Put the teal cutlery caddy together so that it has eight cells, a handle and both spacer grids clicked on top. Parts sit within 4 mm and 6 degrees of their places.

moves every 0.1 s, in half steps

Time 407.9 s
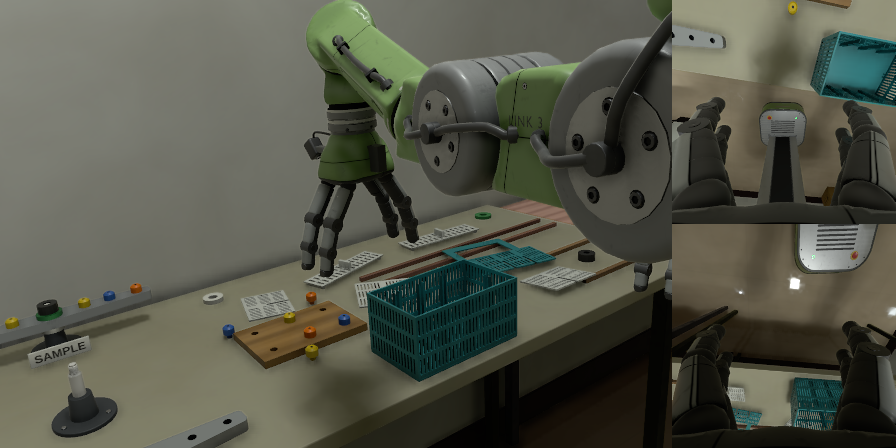C516 R607581431500600500422500437126t518426647i518574647m482574647r482426647e625544360 L504564432500600500578500563126t518574647i518426647m482426647r482574647e528517360

R501498497 L501498497
B502499501
B507496503
B513492506
B520488509
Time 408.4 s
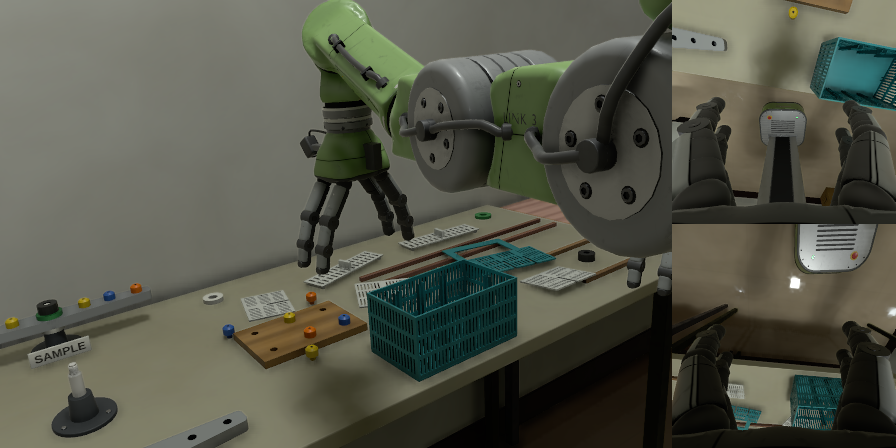C516 R605580434500600500423500436126t518426647i518574647m482574647r482426647e624544364 L502563434500600500577500564126t518574647i518426647m482426647r482574647e527517363

B528484512
B534480514
B539477517
R499502503 B544475519
B549473521
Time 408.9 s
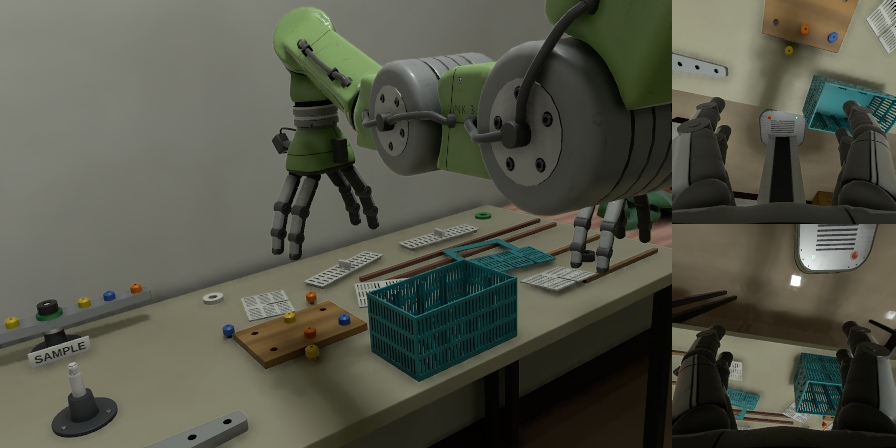C516 R594581458500600500427500432126t518426647i518574647m482574647r482426647e618544386 L491564452500600500573500568126t518574647i518426647m482426647r482574647e521517380

B552471523
B555469524
L499500498 B557467525
B558467525
B559467526
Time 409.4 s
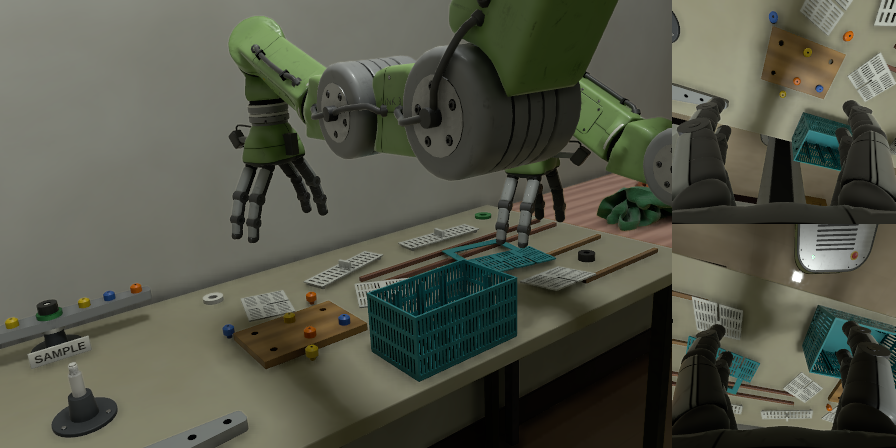C516 R575581491500600500433500425126t518426647i518574647m482574647r482426647e605544421 L473564476500600500567500575126t518574647i518426647m482426647r482574647e509517406

B558468525
B556468524
B553469523
B550471522
B547473521
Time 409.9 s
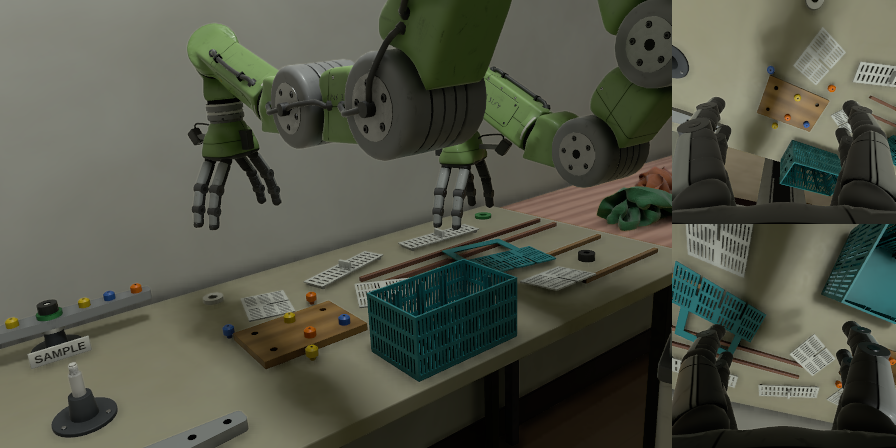C516 R554581521500600500440500420126t518426647i518574647m482574647r482426647e590544454 L453564497500600500560500580126t518574647i518426647m482426647r482574647e496517430

B543476519
B537479516
B531482513
B525485511
B518489508
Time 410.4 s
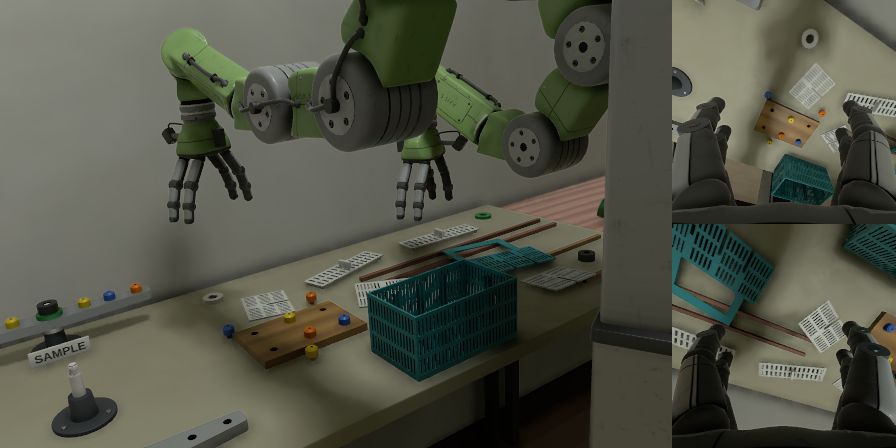C516 R540581538500600500444500417126t518426647i518574647m482574647r482426647e579544474 L441564509500600500556500583126t518574647i518426647m482426647r482574647e486518446

B511494505
B505498502
hold
hold
hold
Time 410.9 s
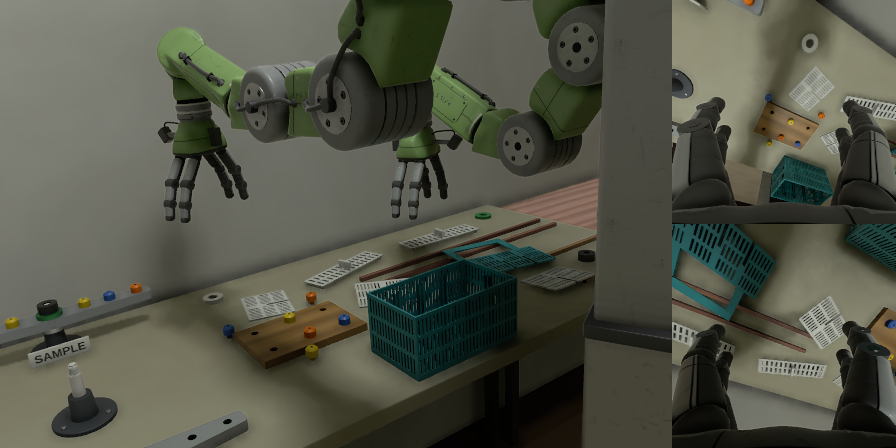C516 R538581539500600500445500417126t518426647i518574647m482574647r482426647e577544477 L439564509500600500555500583126t518574647i518426647m482426647r482574647e484518448

hold
hold
hold
hold
hold
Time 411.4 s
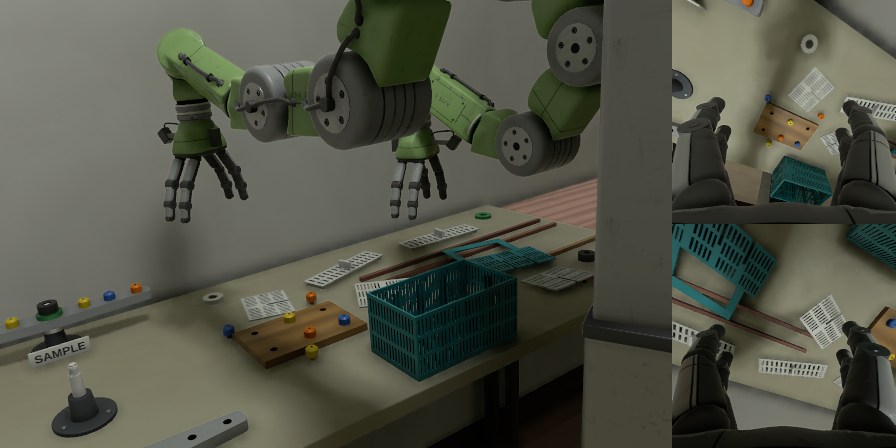C516 R538581540500600500445500417126t518426647i518574647m482574647r482426647e576544478 L439564510500600500555500583126t518574647i518426647m482426647r482574647e484517448

hold
R494492501500498500500t500505500i500495500m500495500r500505500 L500500489500498500500t500494500i500506500m500506500r500494500
R481488506500494500500t500511500i500489500m500489500r500511500 L497502477500496500500t500489500i500511500m500511500r500489500
R453490516500488500500t500511500i500489500m500489500r500511500 L490506452500492500500t500488500i500512500m500512500r500488500
R425496524500480500500t500510499i500490499m500490499r500510499 L484510424500486500500t500491500i500511500m500511500r500489500
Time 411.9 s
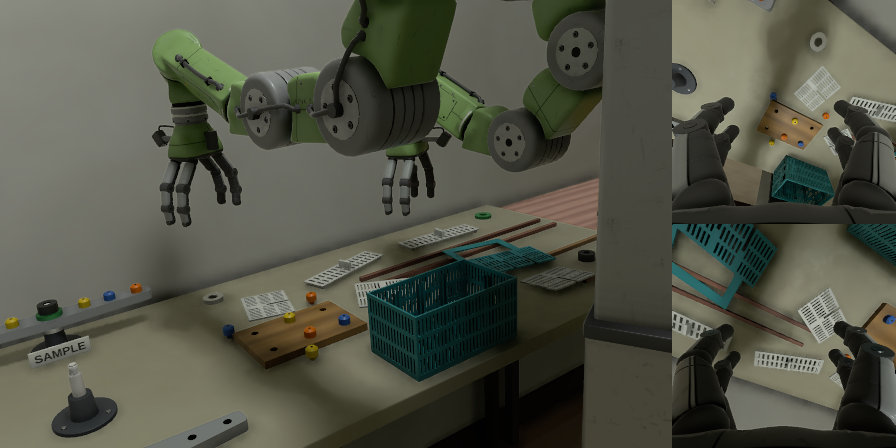C516 R531580542500600499450500413110t518437647i518563647m482563647r482437647e574543481 L438565503500600500551500586109t518562647i518438647m482438647r482562647e484519445

R402496525501474502500t500506500i500496500m500496500r500504500 L481514401500482500500t500493500i500511500m500511500r500489500
R393498520501470502500t500501500i500500499m500500499r500500499 L478514390500480500500t500495500i500511500m500511500r500489500
R392498512503468501500t500503502i500486502m500486502r500514502 L477514388500478500500t500495500i500511500m500511500r500489500
R393496505503468501500t500497500i500498500m500498500r500502500 L480514393499480498500t500494500i500511500m500511500r500489500
R395496494501470502500t500501500i500497500m500497500r500503500 L486510417497484499500t500493500i500511500m500511500r500489500
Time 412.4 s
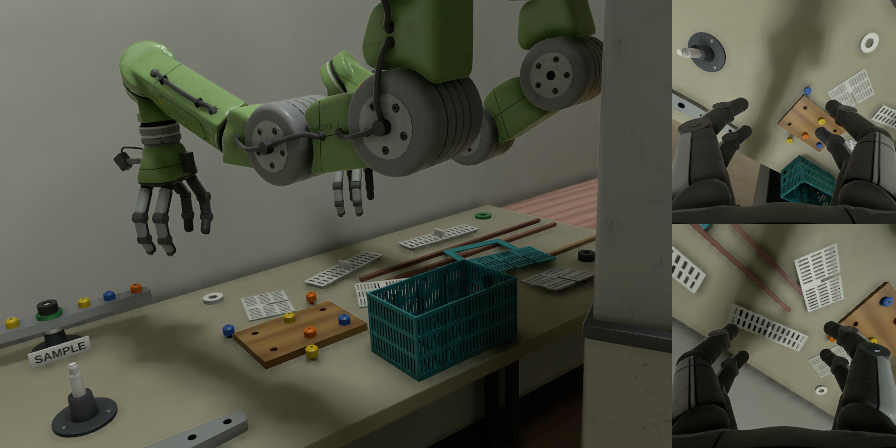C516 R503579547501600500476500403097t518441648i518554648m482554648r482446648e558541496 L432569476500600501535499594084t518553647i518454647m482454647r482546647e488527427

R398498486501470502500i500505499m500505499r500495499 L491506445497490499500t500492500i500511500m500511500r500489500
R401500478501468502500t500502499 L494504472t500491500i500512500m500512500r500488500
R402500471502468504500 L498502490498498501500t500491500i500512500m500512500r500488500
R404502459500470504500 Lt500491500i500512500m500512500r500488500
R405510448499470503500 Lt500491500i500512500m500512500r500488500
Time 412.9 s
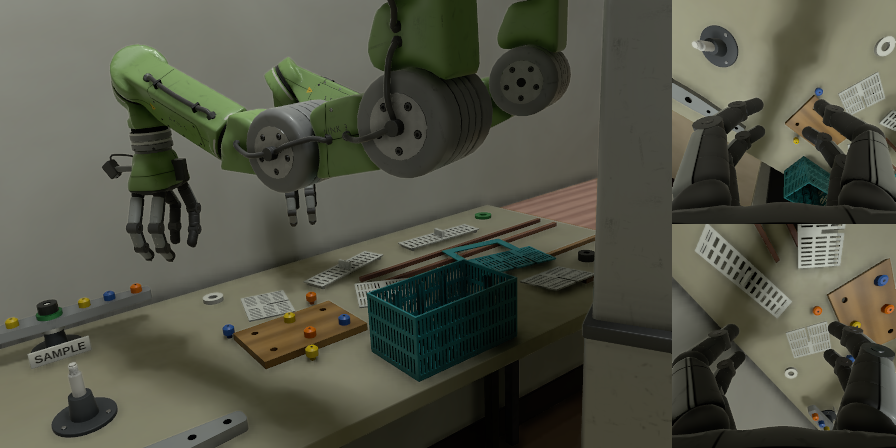C516 R477580539501600500503500400100t518442646i518558647m482558647r482442647e542539501 L431570471500600500532500595053t518540647i518471647m482471647r482529647e489528424

R407530438501468502500 Lt500488500i500513500m500513500r500487500
R411552432501468502500 Lt500488500i500513500m500513500r500487500
R423572433501472502500 Lt500487500i500506500m500506500r500494500
R439582441500478504500 Lt500487500i500505500m500505500r500495500
R465580459500488504500 Lt500495499i500503499m500503499r500497499
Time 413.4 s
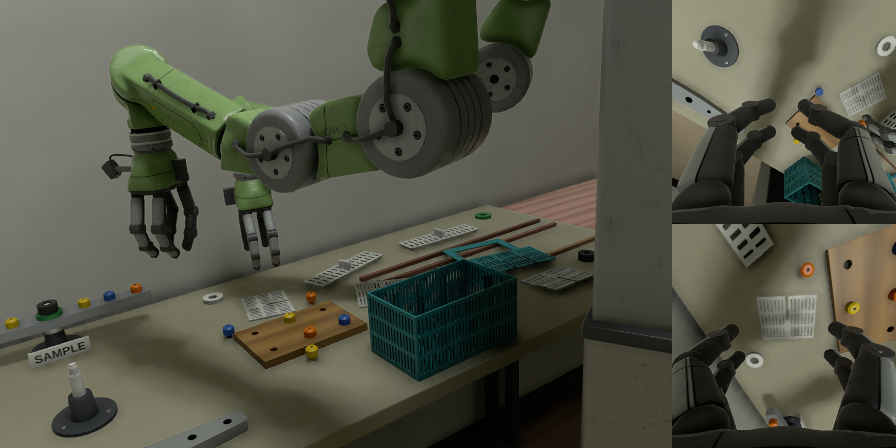C516 R456597524501600500527500404100t518442646i518558647m482558647r482442647e529540497 L431570471500600500532500595022t518521647i518483647m482483647r482517647e489528424

R485570480499494503500 Lt500492496i500515494m500515494r500485494
R499548494 Lt500497500i500501500m500501500r500499500
R503526497 Lt500495499i500506498m500506498r500494498
R504510498 Lt500488496i500515493m500515493r500485493
R502502499501500502500 Lt500500501i500496502m500496502r500504502
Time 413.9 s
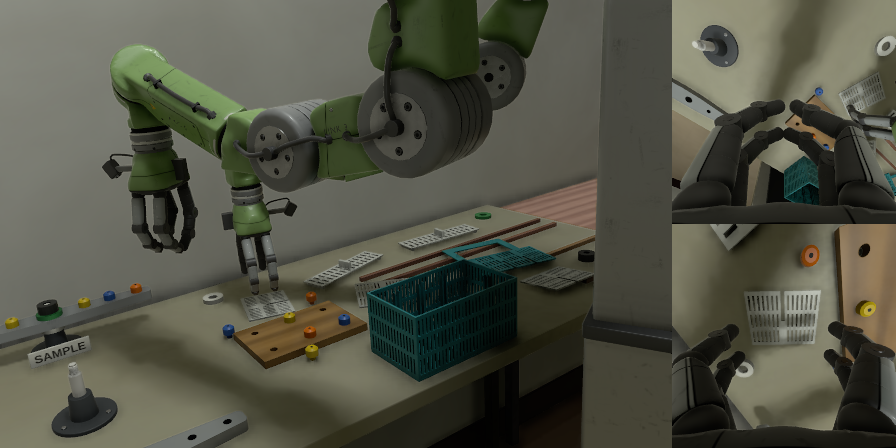C516 R455606522500600500529500404100t518442646i518558647m482558647r482442647e528543496 L431570471500600500532500595000t518511643i518497642m482494643r482506643e489528424

Lt500502502i500492503m500492503r500508503
hold
hold
hold
R504498500 L504496498
R506496499
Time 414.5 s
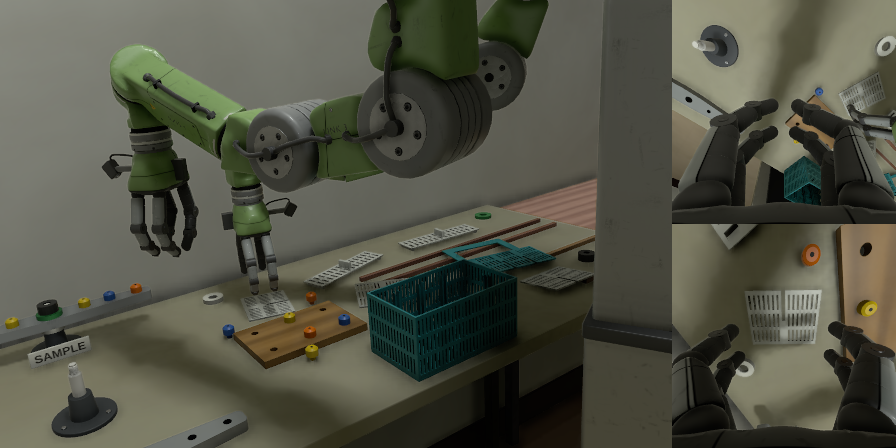C516 R455606522500600500529500404100t518442646i518558647m482558647r482442647e528543496 L431570471500600500532500595014t518515646i518486646m482486646r482514646e489528424

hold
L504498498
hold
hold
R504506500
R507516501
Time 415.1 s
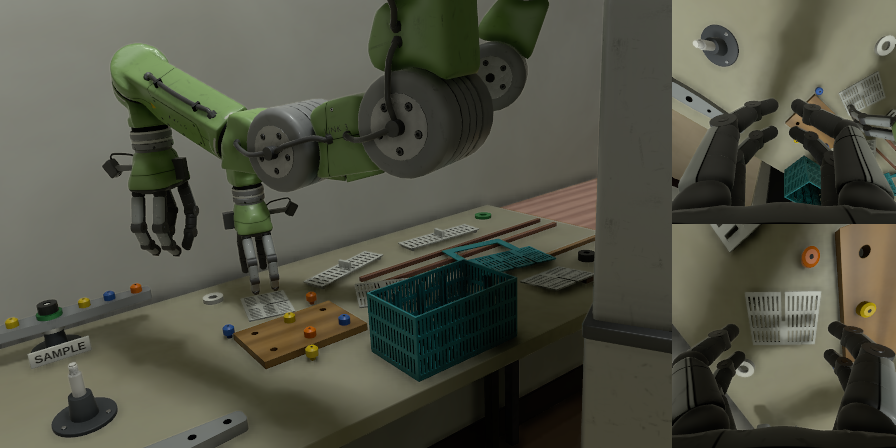C516 R456606523500600500529500404100t518442646i518558647m482558647r482442647e529543496 L431569471500600500532500595014t518515647i518486646m482485647r482515647e489528423

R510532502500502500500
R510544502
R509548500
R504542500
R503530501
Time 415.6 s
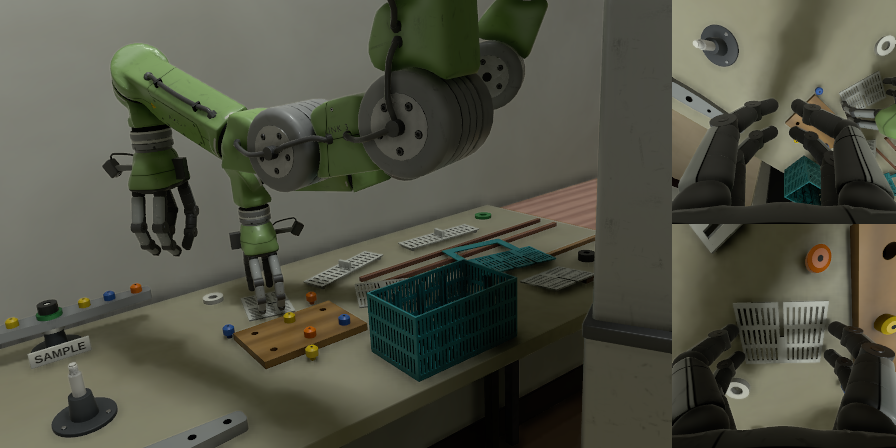C516 R457617523500600500528500404100t518442646i518558647m482558647r482442647e529545497 L431569471500600500532500595014t518515647i518486646m482485647r482515647e489528423

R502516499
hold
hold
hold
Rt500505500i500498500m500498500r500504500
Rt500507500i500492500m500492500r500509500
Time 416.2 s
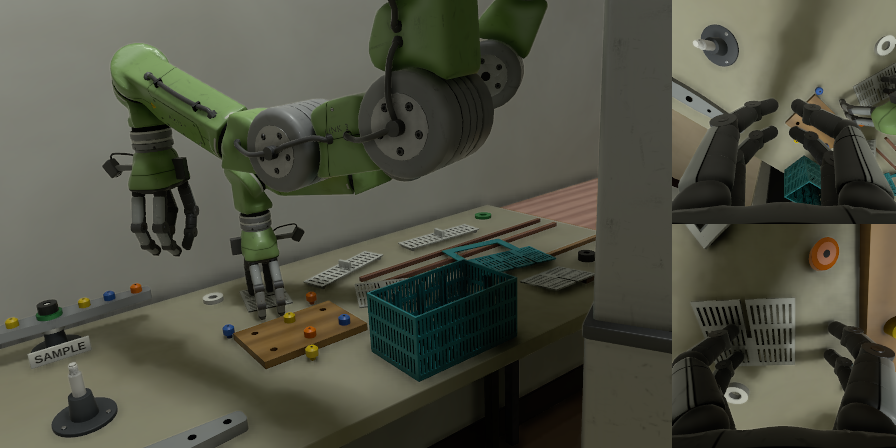C516 R457619523499600501528501404099t518443646i518557647m482557647r482441646e530545496 L431569470500600500532500595014t518515647i518486646m482485647r482515647e489528423

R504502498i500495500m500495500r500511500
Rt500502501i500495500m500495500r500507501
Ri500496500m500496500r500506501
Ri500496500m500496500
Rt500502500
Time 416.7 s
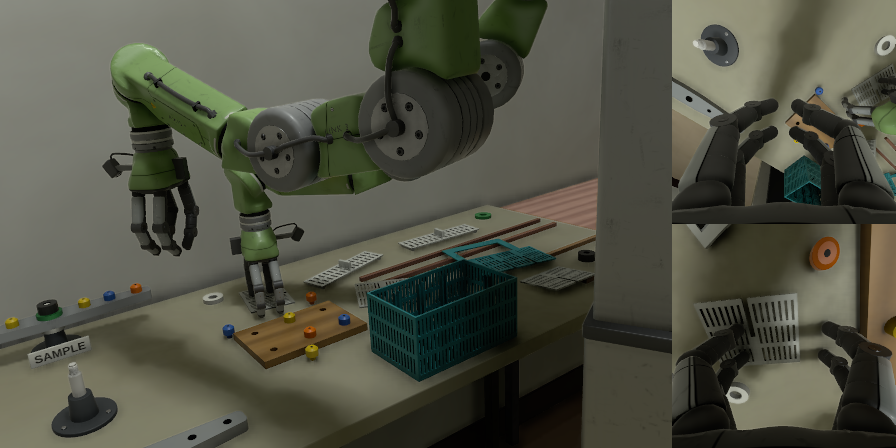C516 R457618523499600501528501404086t518448647i518550647m482550647r482448646e530545496 L431569470500600500532500595014t518515647i518486646m482485647r482515647e489528423

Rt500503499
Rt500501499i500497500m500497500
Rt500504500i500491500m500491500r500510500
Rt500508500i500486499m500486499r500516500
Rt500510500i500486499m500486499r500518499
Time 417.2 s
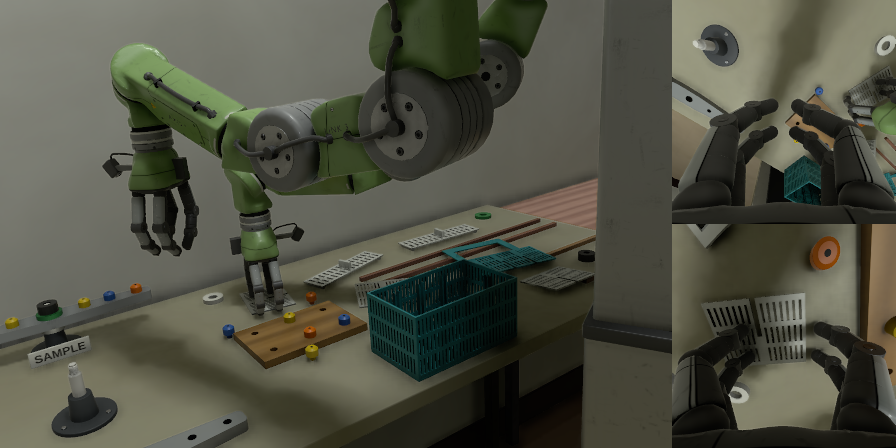C516 R457618523499600501528501404067t518455647i518539646m482539646r482458646e530545496 L431569471500600500532500595014t518515647i518486646m482485647r482515647e489528423

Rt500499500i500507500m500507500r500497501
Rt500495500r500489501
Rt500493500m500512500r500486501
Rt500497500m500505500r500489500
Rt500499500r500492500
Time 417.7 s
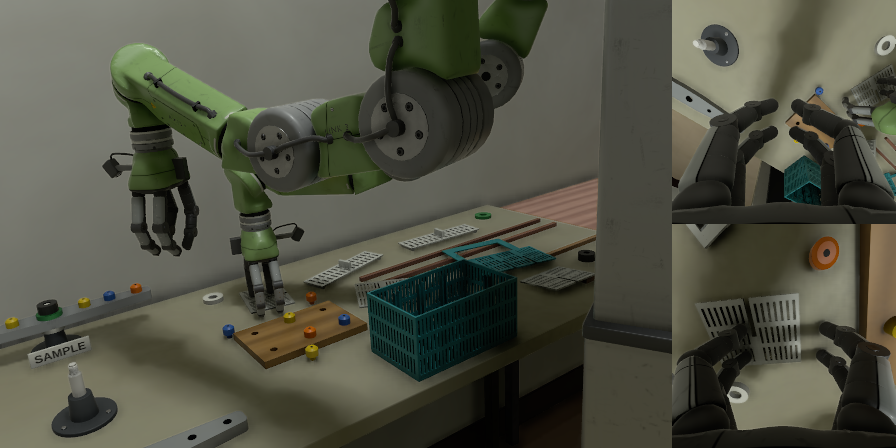C516 R457618523499600501528501404080t518452647i518548647m482548647r482450646e530545496 L431569470500600500532500595014t518515647i518486646m482485647r482515647e489528423

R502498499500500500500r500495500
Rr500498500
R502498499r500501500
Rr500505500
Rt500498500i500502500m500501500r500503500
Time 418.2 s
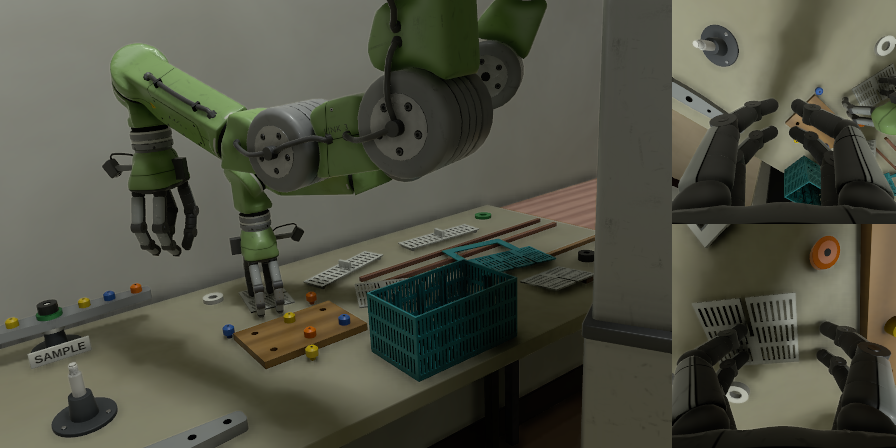C516 R457618523499600501528501404080t518452647i518548647m482548647r482449646e530545496 L431569471500600500532500595014t518515647i518486646m482485647r482515647e489528423

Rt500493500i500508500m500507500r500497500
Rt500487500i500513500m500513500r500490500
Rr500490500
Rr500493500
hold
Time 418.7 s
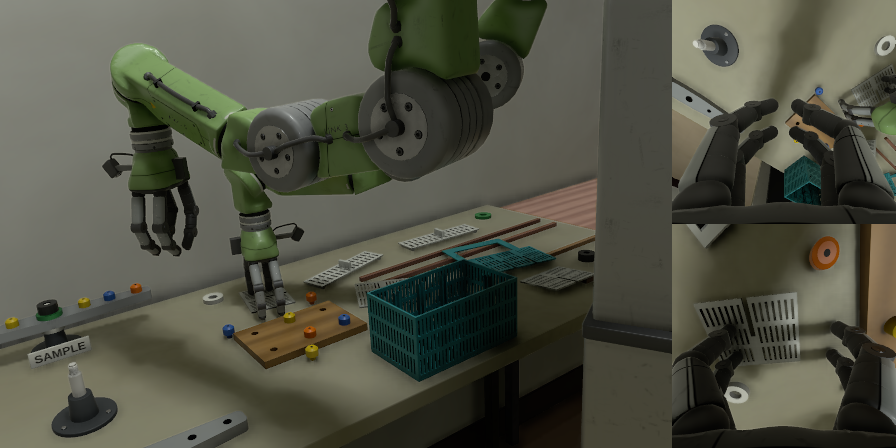C516 R457618523499600501528501404105t518439647i518560647m482560647r482440647e530545496 L431569471500600500532500595014t518515647i518486646m482485647r482515647e489528423

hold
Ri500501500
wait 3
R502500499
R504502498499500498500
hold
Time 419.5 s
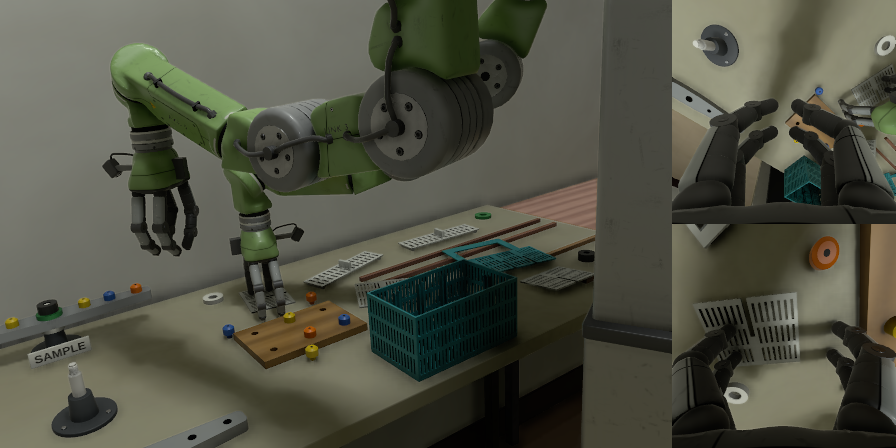C516 R457619523500600501528501404107t518439647i518561647m482561647r482438646e529545496 L431569471500600500532500595014t518515647i518486646m482485647r482515647e489528423

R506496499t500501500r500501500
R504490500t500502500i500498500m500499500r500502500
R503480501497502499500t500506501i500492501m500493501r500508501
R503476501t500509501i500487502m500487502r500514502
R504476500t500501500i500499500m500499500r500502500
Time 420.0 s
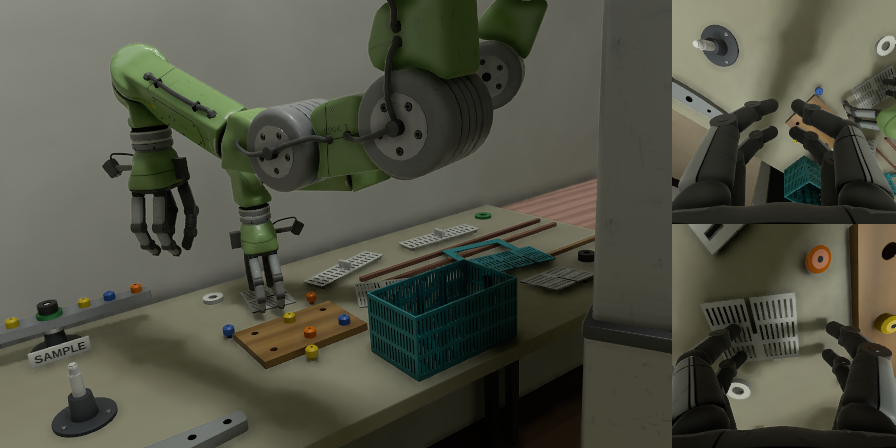C516 R458615523501600499527499404092t518446647i518553648m482553648r482447648e530545497 L431569471500600500532500595014t518515647i518486646m482485647r482515647e489528423

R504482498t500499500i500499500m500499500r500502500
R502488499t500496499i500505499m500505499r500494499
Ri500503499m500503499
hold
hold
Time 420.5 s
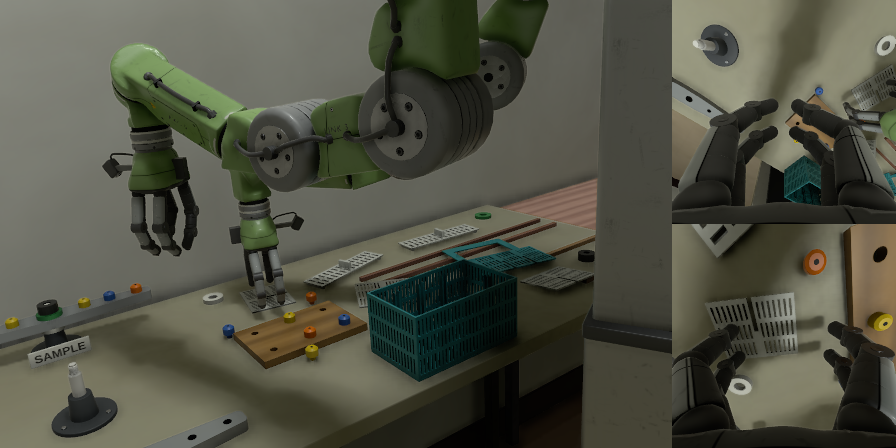C516 R458613523501600499527499404100t518442647i518557647m482558647r482442647e530545497 L431569471500600500532500595014t518515647i518486646m482485647r482515647e489528423

R499496518500494500500
R496494537500490500500
R495494544501488502500
R496496541503488501500
R498496525
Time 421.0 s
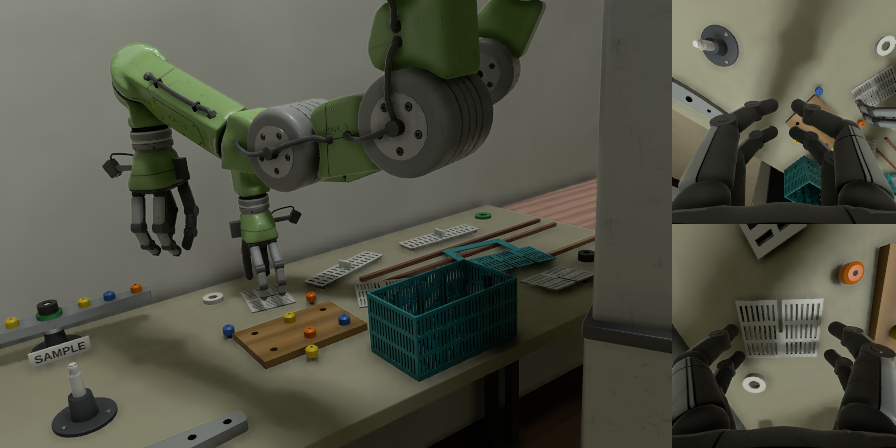C516 R456612532500600500536500407100t518442646i518558647m482558647r482442647e527542501 L431569471500600500532500595014t518515647i518486646m482485647r482515647e489528423

hold
R504498498500500500500
hold
R502500499
R502506499
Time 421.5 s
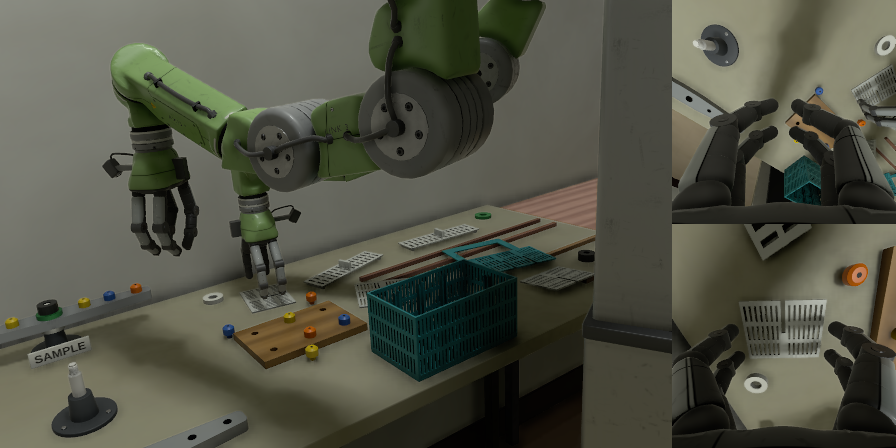C516 R456613533501600500536500407100t518442646i518558647m482558647r482442647e527541501 L431569470500600500532500595014t518515647i518486646m482485647r482515647e489528423

R502514499
R502522499
R504528498
R504522498
R502512499
